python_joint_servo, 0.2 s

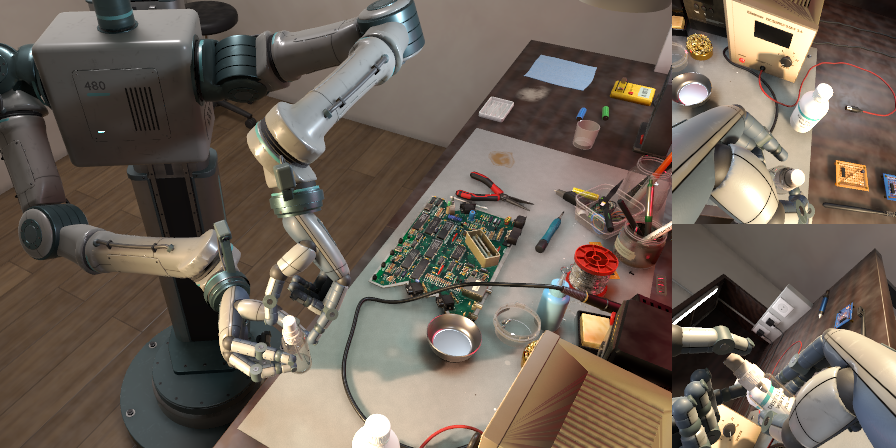R joints 41 -11 120 76 -52 48 -34, 604 285 105, 46 89 1, 89 -46 -5, 24, tips 19 27 122, 23 66 123, 6 65 122, -8 28 64, -17 30 56. L joints 145 64 41 109 61 74 -57, 607 290 158, 58 -49 -66, -20 -86 46, 21, tips 15 -20 122, 15 -76 123, 7 -36 84, -9 -32 78, -18 -32 70. Torso joints 732. Camera 1054 306 694, -76 6 -65, 7 100 0
right.servo_j([0.719, -0.184, 2.090, 1.324, -0.900, 0.841, -0.597])
right.gripper.move(0.024)
right.move_thumb(0.019, 0.027, 0.122)
right.move_index(0.023, 0.066, 0.123)
right.move_middle(0.006, 0.065, 0.122)
right.move_ring(-0.008, 0.028, 0.064)
right.move_little(-0.017, 0.030, 0.056)
left.servo_j([2.526, 1.117, 0.716, 1.907, 1.058, 1.289, -0.996])
left.gripper.move(0.021)
left.move_thumb(0.015, -0.020, 0.122)
left.move_index(0.015, -0.076, 0.123)
left.move_middle(0.007, -0.036, 0.084)
left.move_ring(-0.009, -0.032, 0.078)
left.move_little(-0.018, -0.032, 0.070)
torso.move(0.732)

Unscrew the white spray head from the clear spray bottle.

right.gripper.move(0.008)
right.move_thumb(0.021, 0.061, 0.107)
right.move_index(0.021, 0.045, 0.117)
right.move_middle(0.006, 0.058, 0.119)
right.move_ring(-0.009, 0.028, 0.063)
right.move_little(-0.016, 0.031, 0.057)
left.gripper.move(0.022)
left.move_thumb(0.015, -0.019, 0.122)
left.move_middle(0.006, -0.036, 0.086)
left.move_ring(-0.009, -0.031, 0.078)
left.move_little(-0.018, -0.033, 0.070)
